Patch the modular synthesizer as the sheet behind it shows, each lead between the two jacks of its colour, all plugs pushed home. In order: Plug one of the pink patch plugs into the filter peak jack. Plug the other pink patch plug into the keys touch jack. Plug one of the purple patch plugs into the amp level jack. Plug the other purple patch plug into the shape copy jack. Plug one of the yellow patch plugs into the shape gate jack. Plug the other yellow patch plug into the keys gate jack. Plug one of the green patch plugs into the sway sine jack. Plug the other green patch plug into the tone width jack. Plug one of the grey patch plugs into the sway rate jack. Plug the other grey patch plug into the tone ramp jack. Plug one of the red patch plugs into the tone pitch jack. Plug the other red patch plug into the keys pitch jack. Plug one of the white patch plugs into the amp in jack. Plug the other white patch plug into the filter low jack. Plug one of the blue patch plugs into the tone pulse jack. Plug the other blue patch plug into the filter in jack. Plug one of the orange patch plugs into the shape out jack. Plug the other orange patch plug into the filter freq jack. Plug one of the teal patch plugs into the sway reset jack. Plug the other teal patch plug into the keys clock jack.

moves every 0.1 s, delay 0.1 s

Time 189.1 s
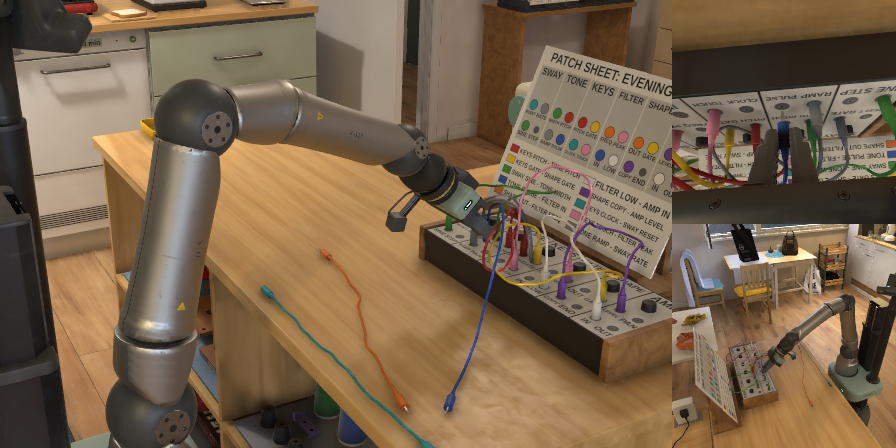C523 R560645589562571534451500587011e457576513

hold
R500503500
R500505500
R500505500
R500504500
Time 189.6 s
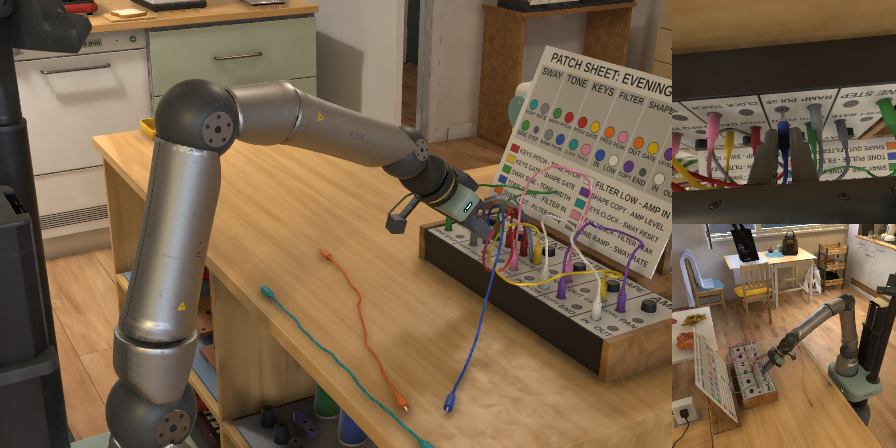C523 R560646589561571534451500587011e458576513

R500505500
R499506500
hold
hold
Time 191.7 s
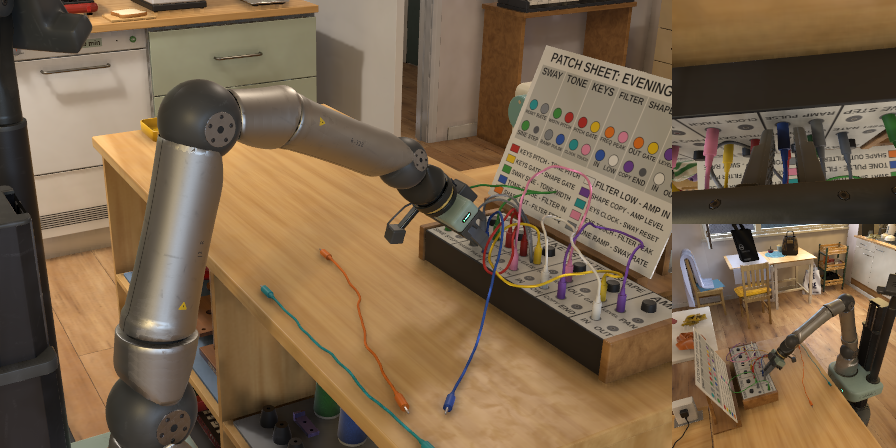C523 R559649588561571534451500587018e458576514

R474471486
R467461482
R463457477499500501500
R464461468497499503500
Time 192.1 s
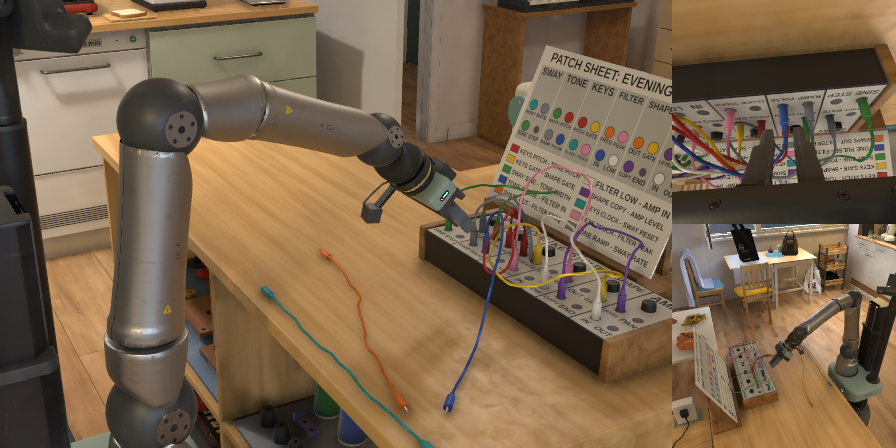C523 R548637582562571534451500587018e446573504

R470470461493497506500
R484487460486493512500
R497502463479489517500
R505513466476488520500
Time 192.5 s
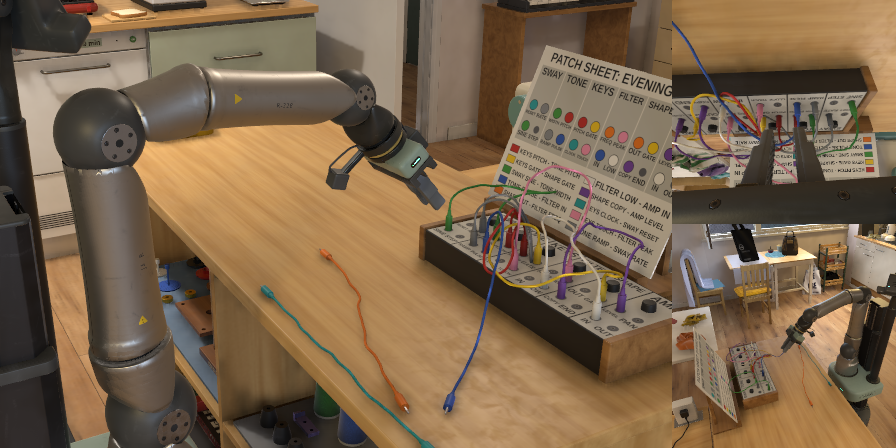C523 R535624566553580529447505584018e434573492

R506516466476489520503
R508518466476489520500
R507518466476488519500
R506519466476488519500
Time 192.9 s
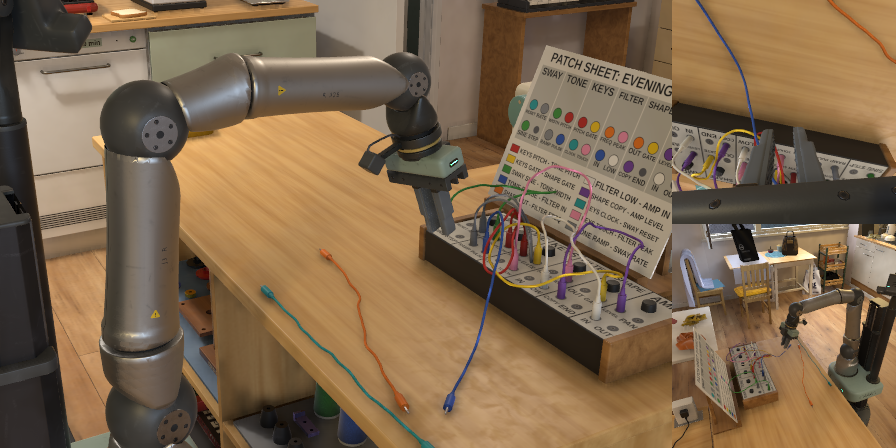C523 R538630551524597504430515570018e446573502

R506519465475489519500
R505520464475489520500
R504521464476488520500
R503522464476488519500
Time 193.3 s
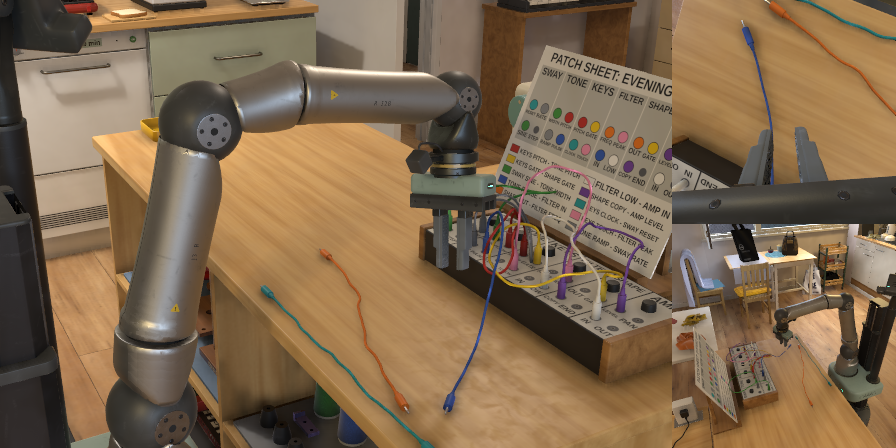C523 R540638536498595470414514550021e461577513

R502523465477489518500
R501527466480491516500
R500530468484492513500
R498525477490495507500e508505509
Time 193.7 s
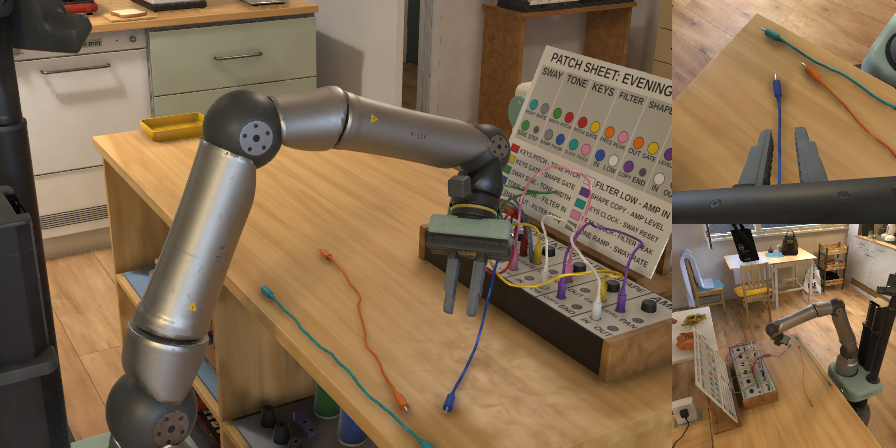C523 R541648521482577439405503532021e472581520

R498518487
R499510495
hold
hold
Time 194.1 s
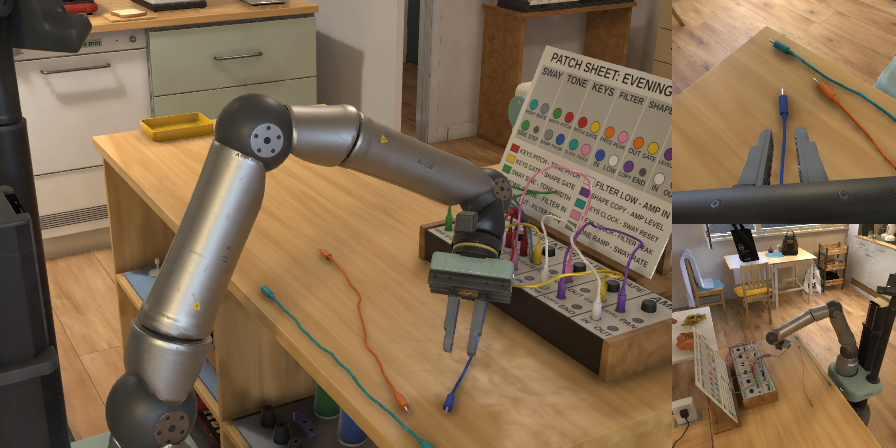C523 R540657514480570432404500528021e474583522

hold
R499502497
R498504492
R495507486
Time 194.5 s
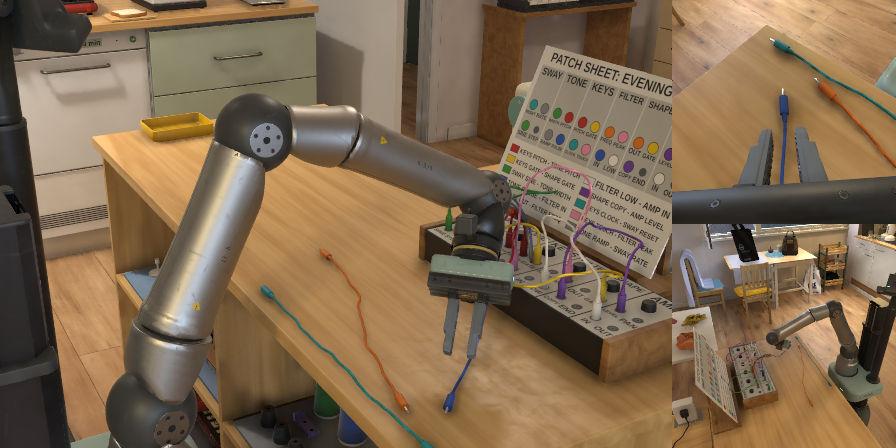C523 R540657513480571432404500528021e474583522

R494510481
R493512479
R494513480
R496512486
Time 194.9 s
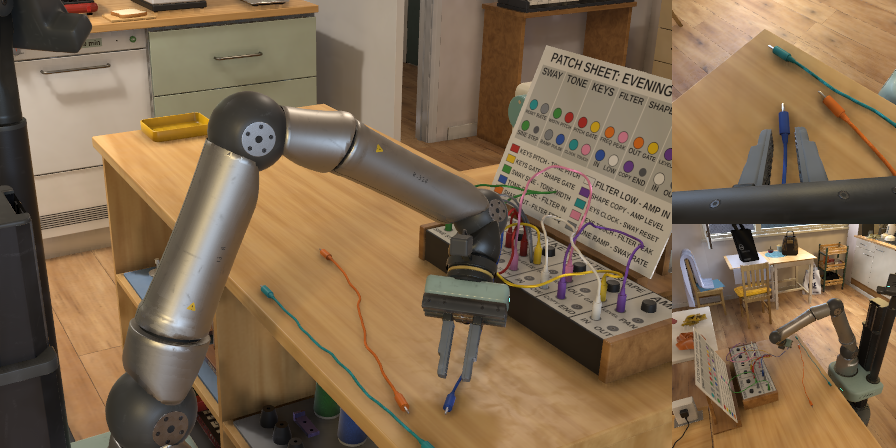C523 R537662505480571432404500528021e472581519

R497511491
R498509495
R499507497
R500504499
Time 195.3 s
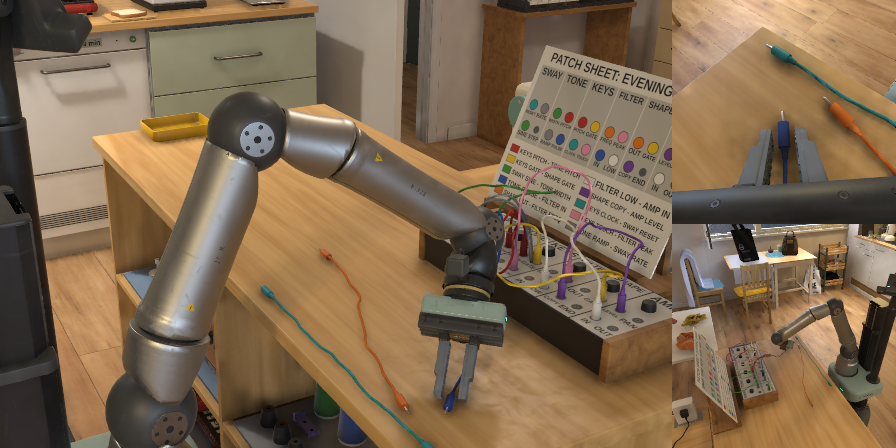C523 R536666501480571432404500528021e472581518

hold
hold
R500502499500501500479
hold
hold
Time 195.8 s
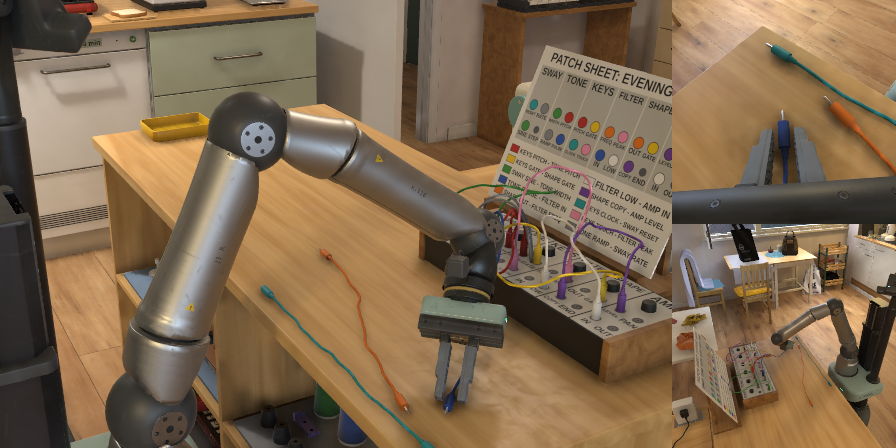C523 R536667501480571432404500528011e472581518

hold
R500497499
R500489499
R500475500501500499500
R500459500503501498500
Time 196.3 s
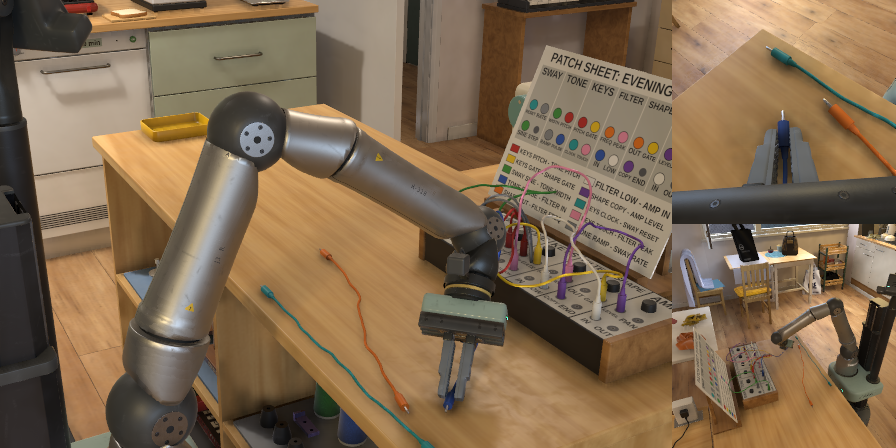C523 R536665501480571432404500529011e472581518

R502449501508504494500
R504445502513507490500
R507444505516508487500
R512445509518509485500
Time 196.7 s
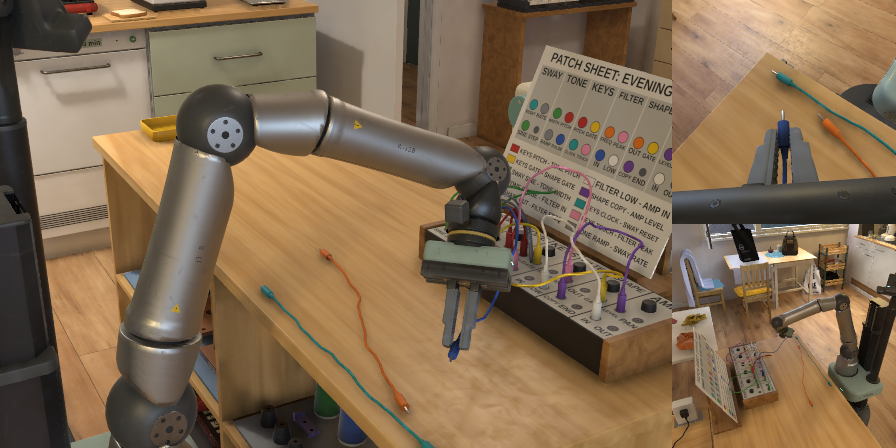C523 R537644501483580442406505534011e463577510

R516448513519510484500
R520452518520510484500
R524456523520510484500
R529459527520510483500
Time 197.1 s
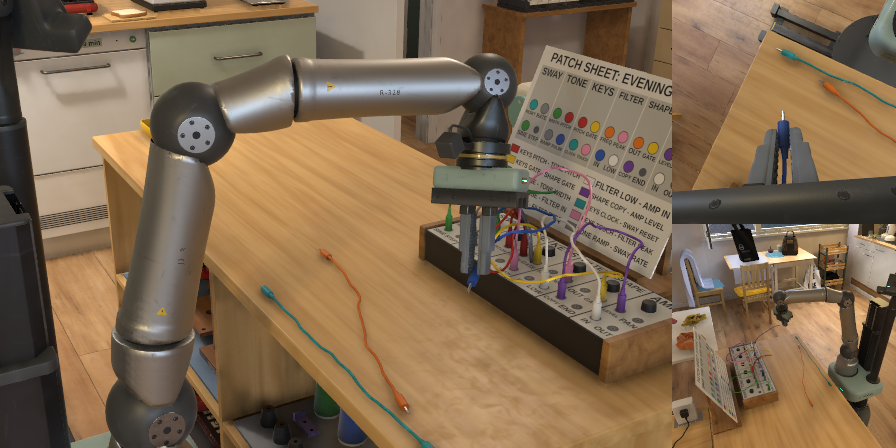C523 R544620507497595470415514550011e458575505

R531462529521510482500
R531463529522510482500
R531468532522511482500
R532475536522511482500
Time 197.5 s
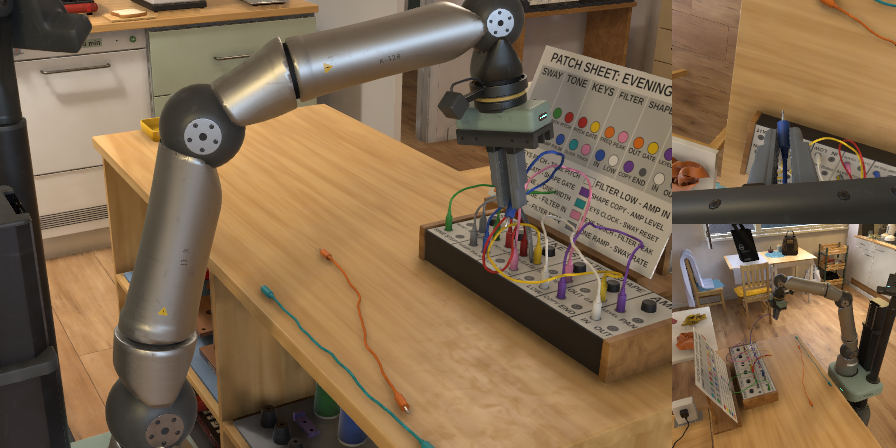C523 R556603519520598499428515567011e461576506

R528492537522511482500
R521515536522511482500
R513534535521510483500
R507547534517508485500
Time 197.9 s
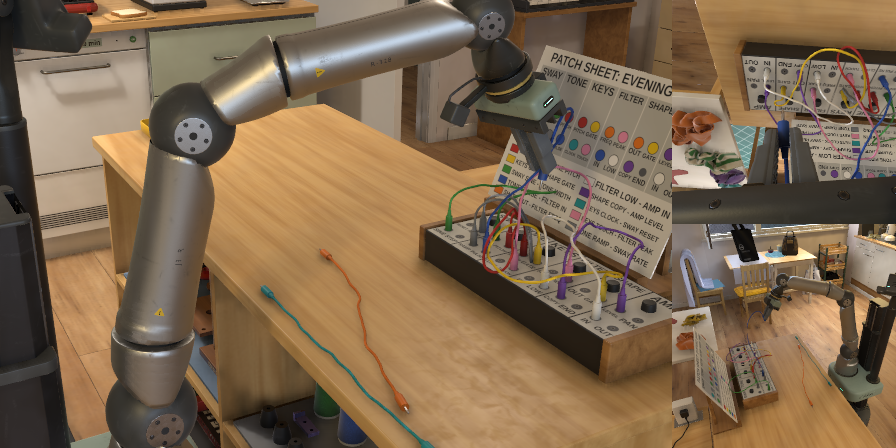C523 R568599535547585524444508582011e456574504

R502552536511505490500
R499552542505502496500
R499551542502501499500
R499552535
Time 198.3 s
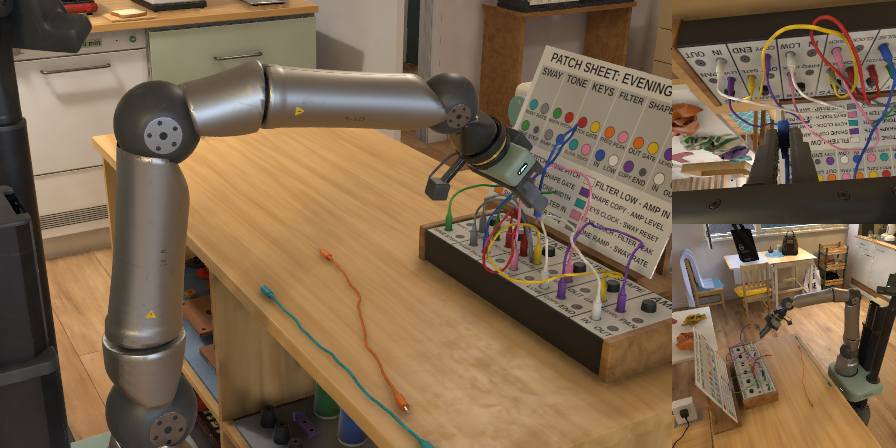C523 R570619551561572534451500587011e449573501

R501547525
R504537515
R505526509
R506519506
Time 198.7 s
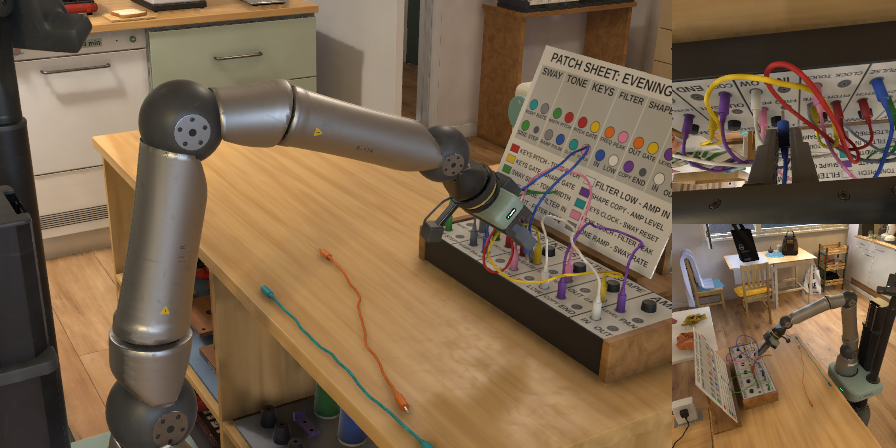C523 R571639563561571534452499588011e455575507

R505512504
hold
hold
hold
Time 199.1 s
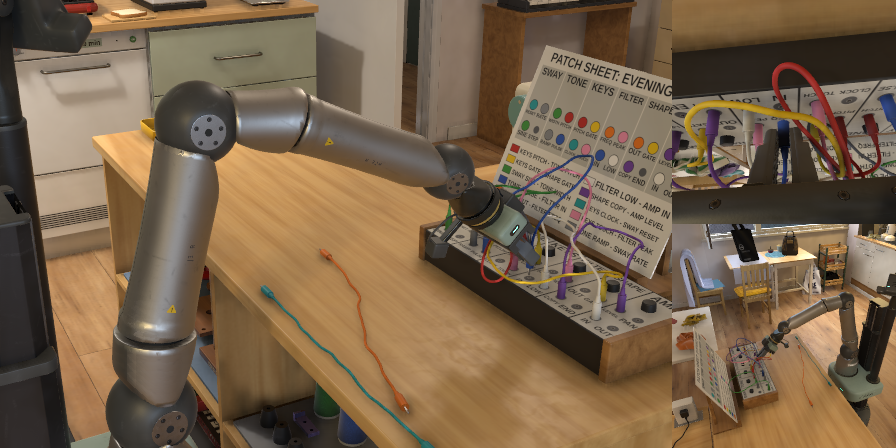C523 R573645565561571534452499588011e458575509

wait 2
R501502500
R502505500
R501506499
R500505499
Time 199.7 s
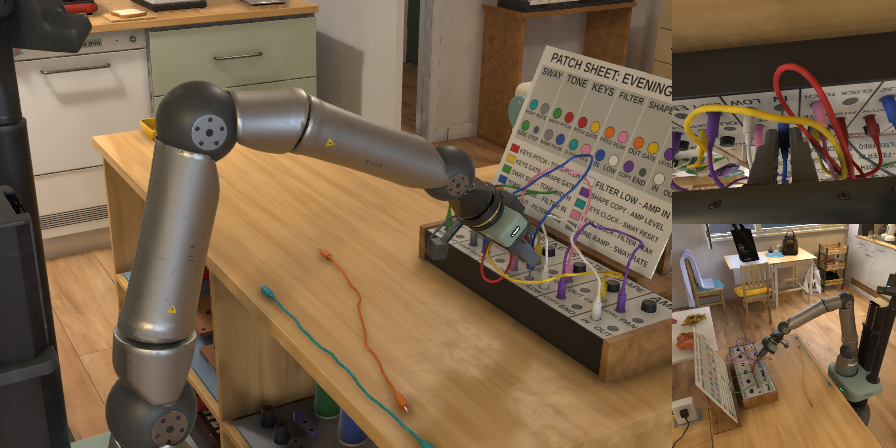C523 R573646565561571534452499588011e459576509

R500505500
R501506500
hold
hold
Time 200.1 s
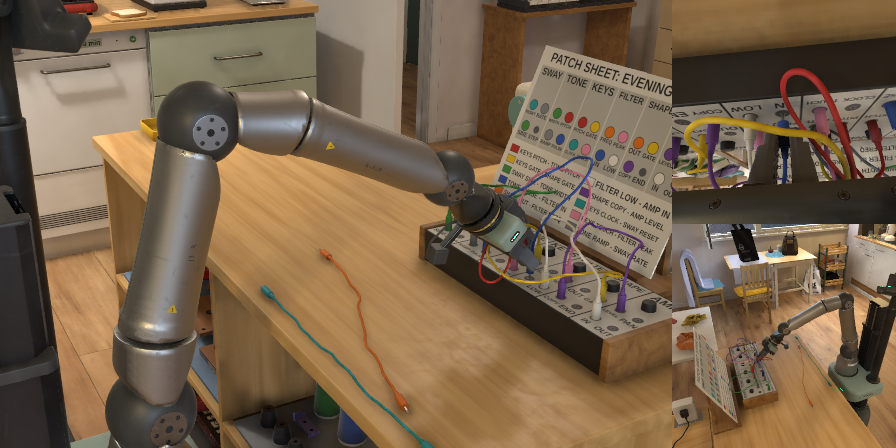C523 R573647564561571535452499588011e459576509

hold
hold
R501506500
R501511500
R500513500
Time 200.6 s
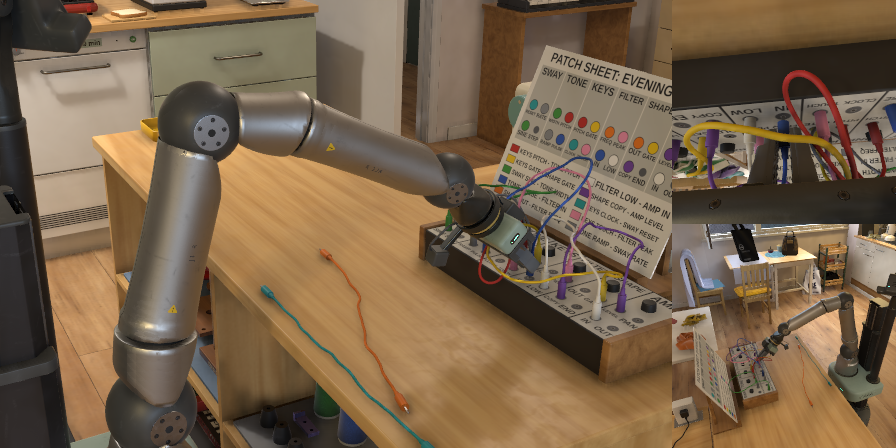C523 R573648564561571535452499588011e459576510

R500515500
R500514500
hold
hold
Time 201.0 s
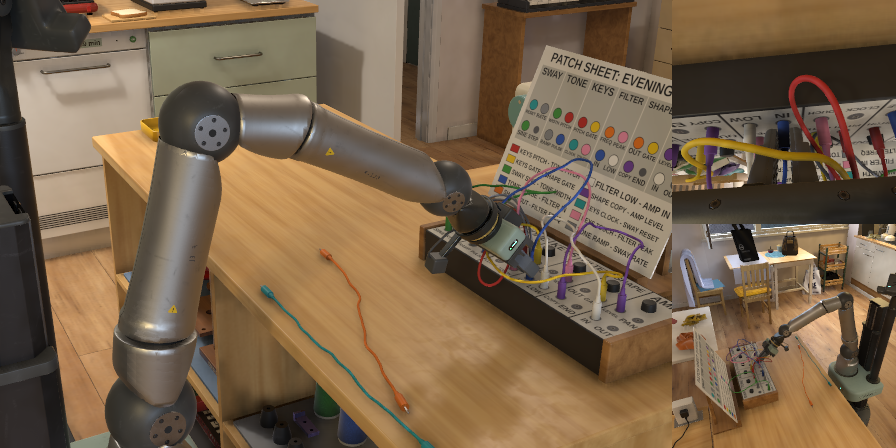C523 R573650564563569535452499588011e459576510

R500506500
R500503500498500503510
R500502500499500502507
R500498500
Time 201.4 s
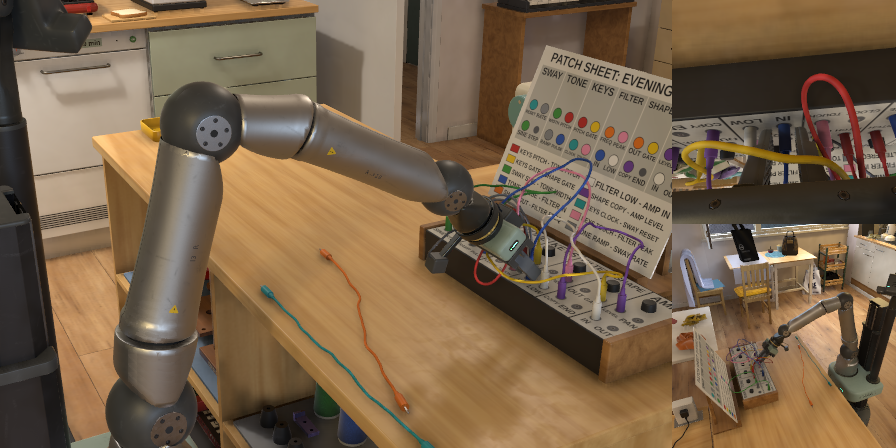C523 R573650564562571534452500588021e460576510

R496493498
R490488495
R482480490
R475471486
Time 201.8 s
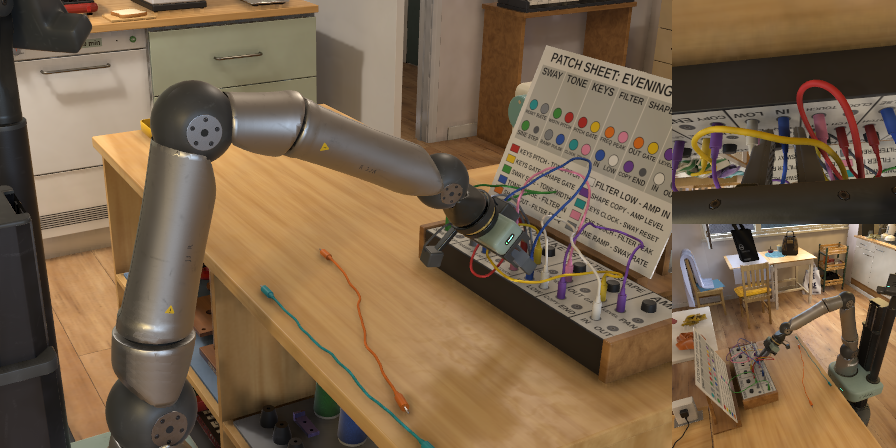C523 R570647563561571534452499587018e457575508

R468462482
R463459479499499501500
R460465475494496503500
R462475474488493505500
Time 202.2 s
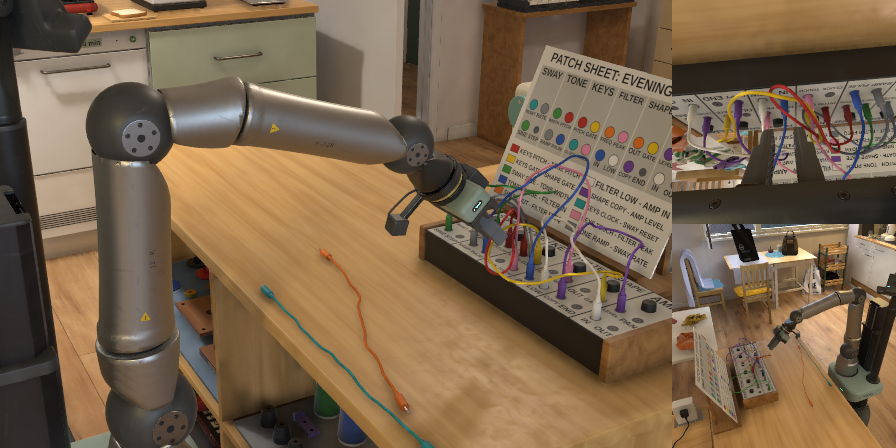C523 R555630554561572534450500587018e442573497

R470488478481489508500
R478499482476486510500
R482507484474484512500
R483511484474483512503
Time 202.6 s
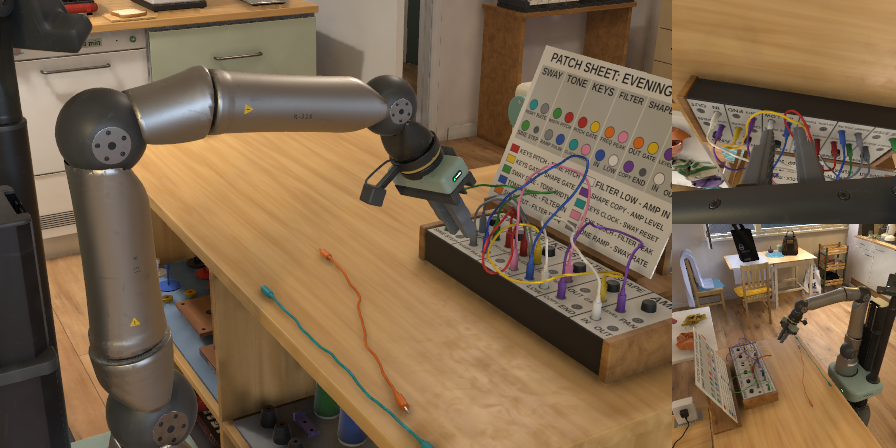C523 R543626545546586520435518574018e434573492

R484514485474484512500
R483515485473484512500
R483516485473484512500
R483516484474484511500
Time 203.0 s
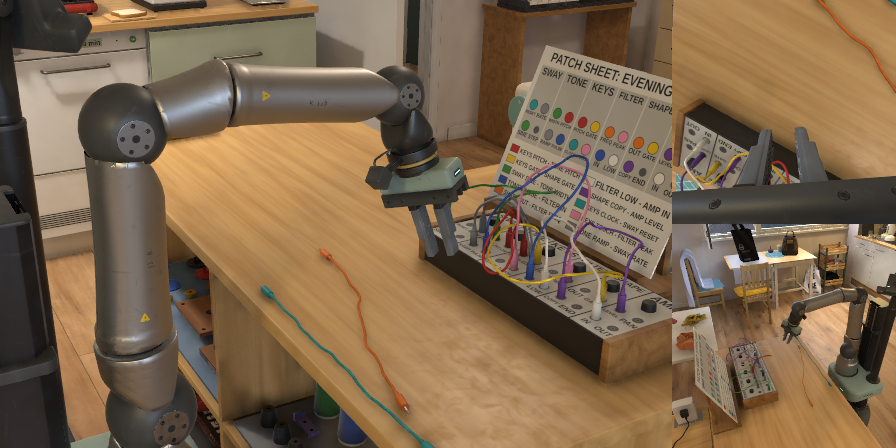C523 R535632538529595493416529546021e440573496

R482516483474484511500
R481516482474484512500
R481517483474484512500
R481517482474484511500
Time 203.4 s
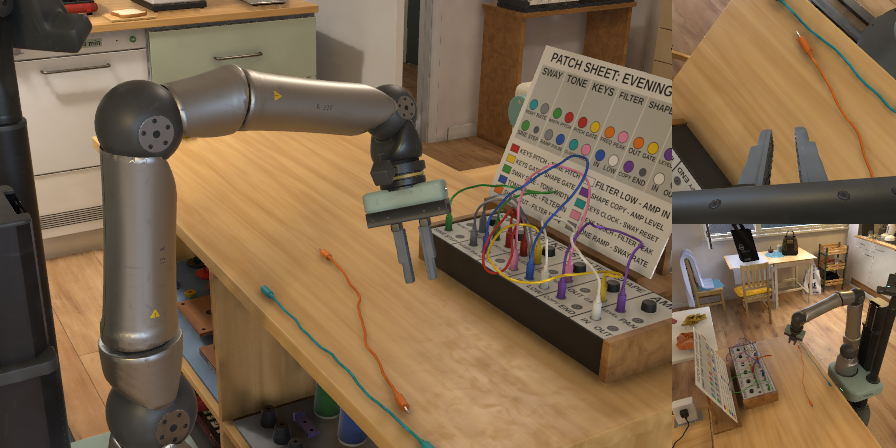C523 R528639530519590461404525512021e443573500

R482518481474484511500
R483519481475485511500
R484523479478487510500
R487526478482489508500
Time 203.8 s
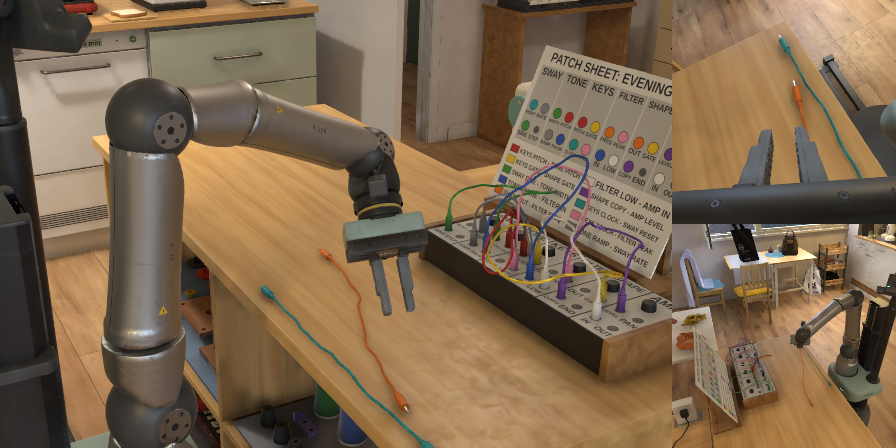C523 R520647521518573434402508482021e445573503

R492523483489493504500
R497518490
R499509495
R500503498
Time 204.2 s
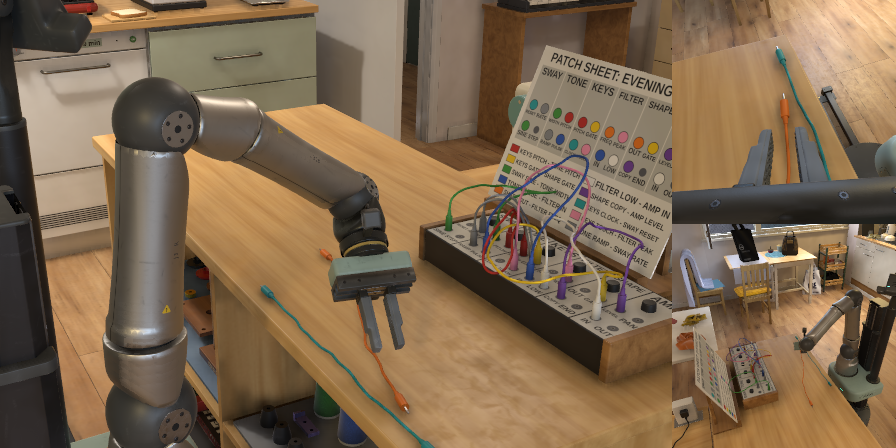C523 R517656515521564426404500473021e447573505

hold
R500500500500500501500
hold
hold
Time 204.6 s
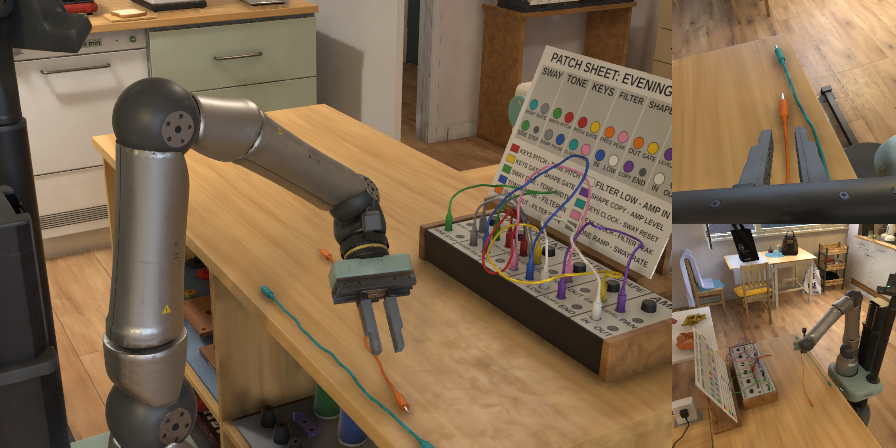C523 R517656514520564426404499473021e447573505

R501502497
R502504493
R504507485
R505511479
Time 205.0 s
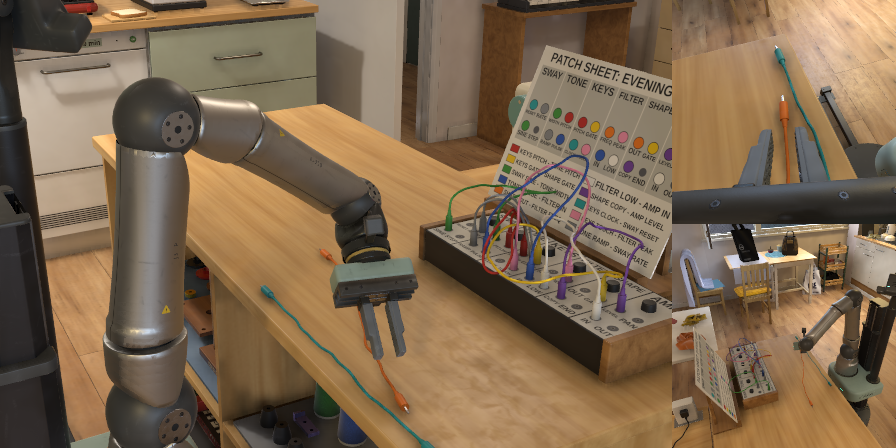C523 R518658512520564426404499473021e447573505

R506513478500499500500
R505513480
R504511485
R502510491
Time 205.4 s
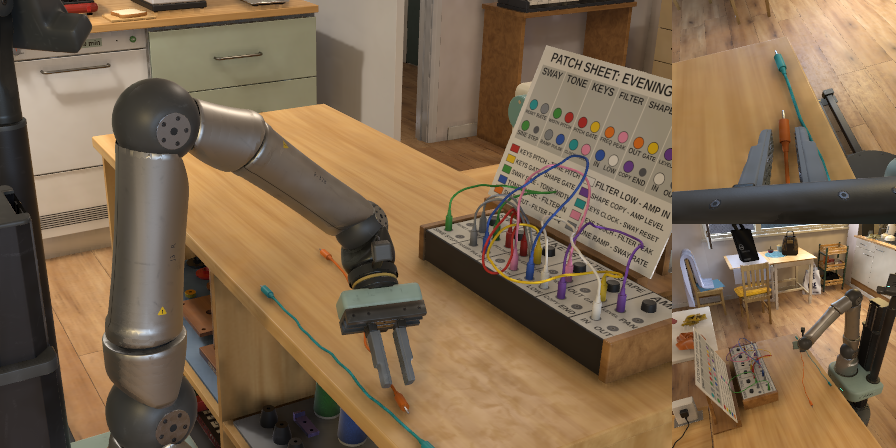C523 R520663503520564426404499473021e447573504

R502509495
R501508497
R500505498
hold
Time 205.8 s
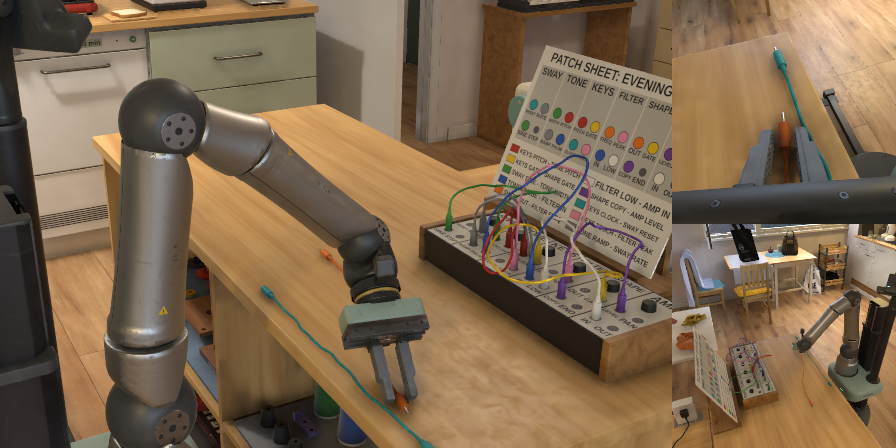C523 R521666501521564426404499472021e449574504

hold
R500502499500500500479
hold
hold
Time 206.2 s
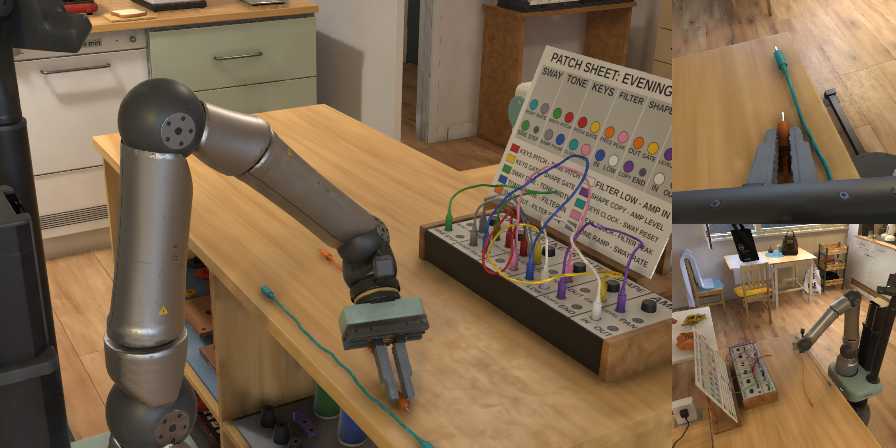C523 R521666501521564426404500472011e449574504

hold
R499497499
R499489499
R501474500502501500500
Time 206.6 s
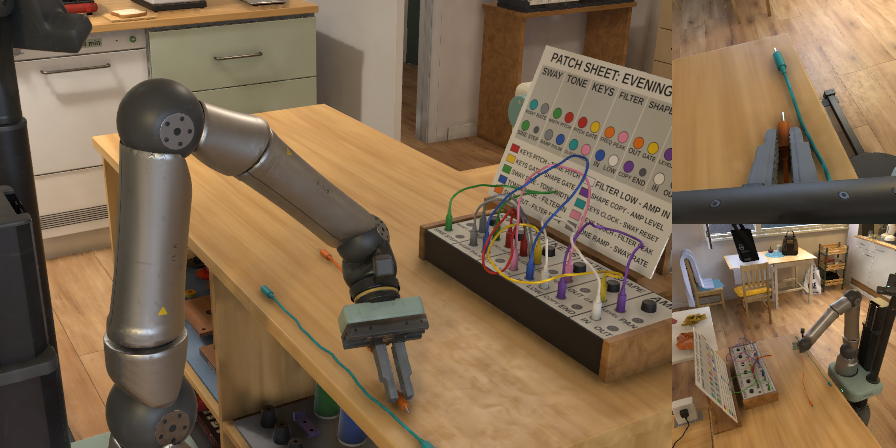C523 R520665501521564426404499472011e448574504

R502460501505502499500
R505452502512504499500
R509449504519507498500
R516451507524509497500
